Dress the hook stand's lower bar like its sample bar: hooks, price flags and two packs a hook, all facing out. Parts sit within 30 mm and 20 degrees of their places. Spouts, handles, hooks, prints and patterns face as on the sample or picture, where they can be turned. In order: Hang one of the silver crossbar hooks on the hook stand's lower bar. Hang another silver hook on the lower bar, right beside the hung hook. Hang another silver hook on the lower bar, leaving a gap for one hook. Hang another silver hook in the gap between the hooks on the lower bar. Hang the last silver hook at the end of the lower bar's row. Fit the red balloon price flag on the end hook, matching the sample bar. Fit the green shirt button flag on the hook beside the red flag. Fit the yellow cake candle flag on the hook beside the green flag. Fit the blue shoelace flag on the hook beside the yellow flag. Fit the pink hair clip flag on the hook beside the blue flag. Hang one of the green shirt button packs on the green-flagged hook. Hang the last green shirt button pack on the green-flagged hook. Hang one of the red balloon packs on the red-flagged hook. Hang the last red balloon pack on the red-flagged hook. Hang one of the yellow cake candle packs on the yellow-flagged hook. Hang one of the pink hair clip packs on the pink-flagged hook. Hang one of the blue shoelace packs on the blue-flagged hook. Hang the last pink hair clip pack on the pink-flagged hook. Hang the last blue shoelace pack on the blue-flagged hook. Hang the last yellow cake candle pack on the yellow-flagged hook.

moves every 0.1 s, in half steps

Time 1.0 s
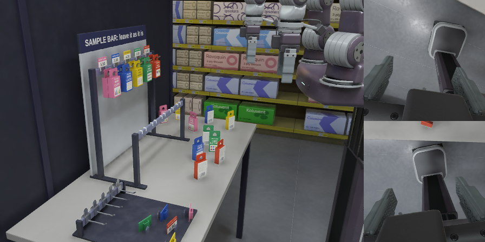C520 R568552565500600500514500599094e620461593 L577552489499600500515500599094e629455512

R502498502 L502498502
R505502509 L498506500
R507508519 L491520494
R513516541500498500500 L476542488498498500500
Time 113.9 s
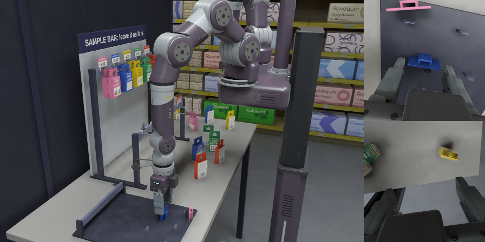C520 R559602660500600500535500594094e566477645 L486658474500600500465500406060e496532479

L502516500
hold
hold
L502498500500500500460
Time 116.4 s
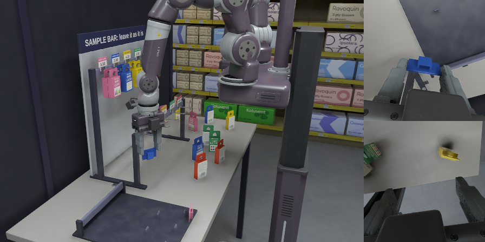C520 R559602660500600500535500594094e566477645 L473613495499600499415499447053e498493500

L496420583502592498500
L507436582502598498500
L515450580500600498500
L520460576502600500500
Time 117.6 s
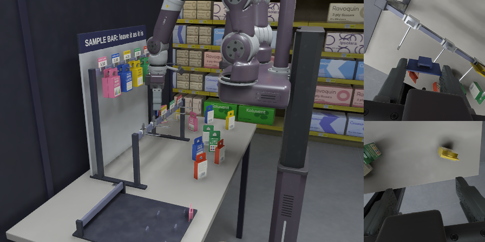C520 R560602660500600500535500594094e566477645 L477595550498600500506500600053e511478532

L482514570502566500500
L488512549502544502500
L493508529502526502500
L496502513502512500500
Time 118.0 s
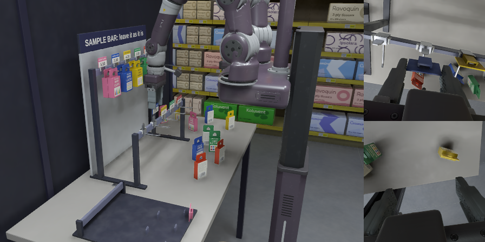C520 R559602660500600500535500594094e566477645 L475598560497600501535501594053e508482539

L498500502500504500500
L500500498
hold
hold
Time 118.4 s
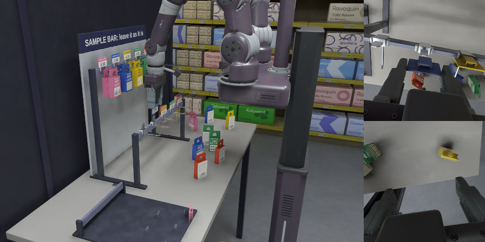C520 R560602660500600500535500594094e566477645 L475598560497600500535501594053e508482539

L503506496504500503500
L501512494
L501514494504500503500
L501516496
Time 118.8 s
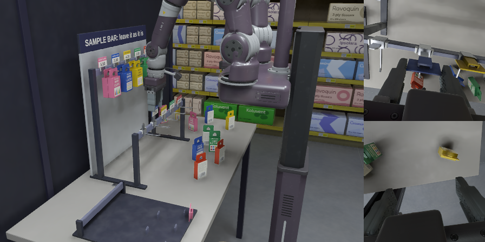C520 R560602660500600500535500594094e566477645 L475600560495600503535499594053e507483539

L501520496
L500520498
L500522500
L502524498
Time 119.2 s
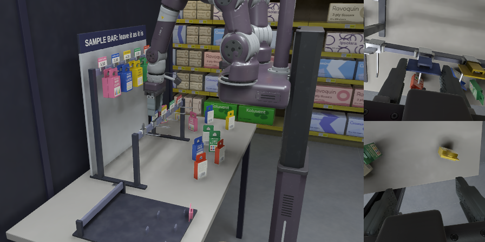C520 R560602660500600500535500594094e566477645 L474605560495600503535499594053e505486540

L502522498
L503522496
L503520496
L503526496
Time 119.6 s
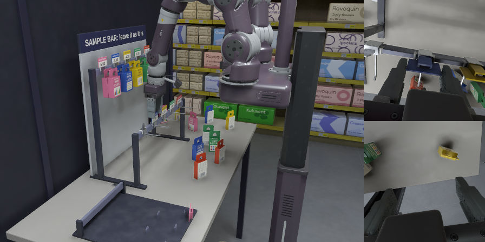C520 R560602660500600500535500594094e566477645 L474607560494600503535500593053e504488541

L503528496
hold
hold
hold
L503516496
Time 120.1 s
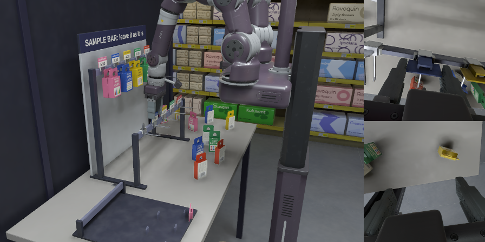C520 R560602660500600500535500594094e566477645 L474608560494600503536499593053e503489541

L503510496
L503506496
L503502496
L503500496
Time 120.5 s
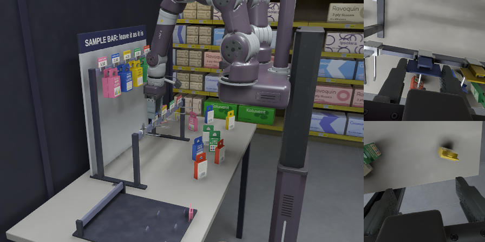C520 R560602660500600500535500594094e566477645 L474608560495600503536499593053e504489541

L503500496500500500513
hold
hold
hold
L500496498
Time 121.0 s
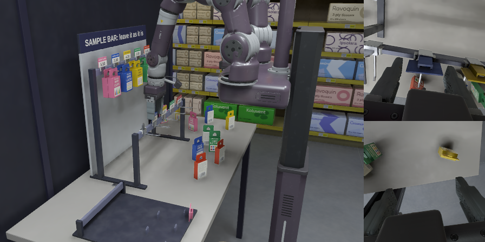C520 R560602660500600500535500594094e566477645 L474608560495600503536499593066e504489541

L500484498
L503470496500498500500
L504462488502488498500
L506458477502472498500
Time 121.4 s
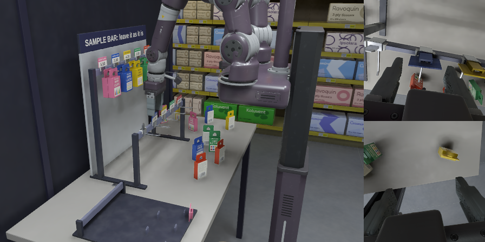C520 R559602660500600500535500594094e566477645 L475603559495600503532499595066e506485539

L509450459501450496500
L510444443501430496500
L506450430501414496500
L502462425501404496503
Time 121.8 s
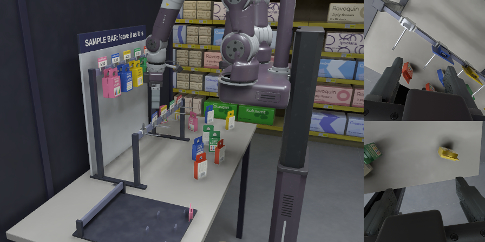C520 R560602660500600500535500594094e566477645 L476592548496600502484497599066e512476530

L496482424499400496500e509488459
L490500425499400496500e496500465
L486516425499400496500e481510468
L484528426499400496500e469518468
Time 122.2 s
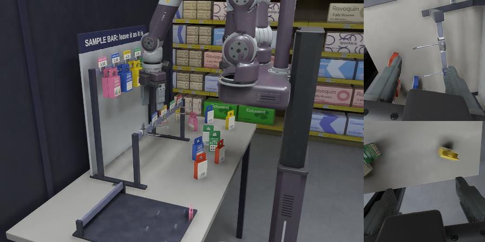C520 R560602660500600500535500594094e566477644 L474590534498600501427498568069e511475522

L486536425498400498500e467526468
L491542423498400498500
L499552423498398498500
L511560421498400500500
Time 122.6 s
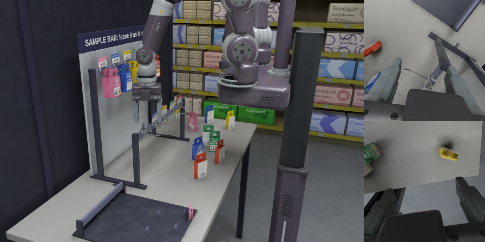C520 R559602660500600500535500594094e566477644 L472600516501600501401501490069e504482515

L526574417498404500500
L540582417498408500500
L553588424498418502500
L562590431498430502500
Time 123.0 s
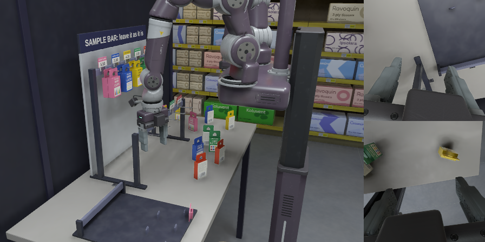C520 R559602660500600500535500594094e566477644 L479617499501600502429502429069e497493502

L567590438498442502500
L575590442498450500500
L578590444498456502500
L580588448498458502500
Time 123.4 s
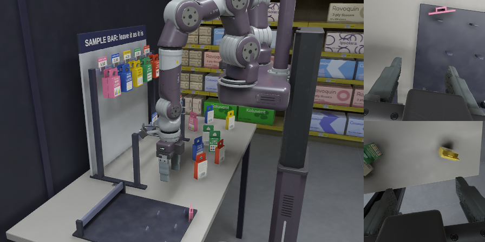C520 R559602660500600500535500594094e566477644 L493637486501600502462502407069e504511490

L574580456498462502500
L565570462498466500500
L547552471498476500500
L527532482498486500500
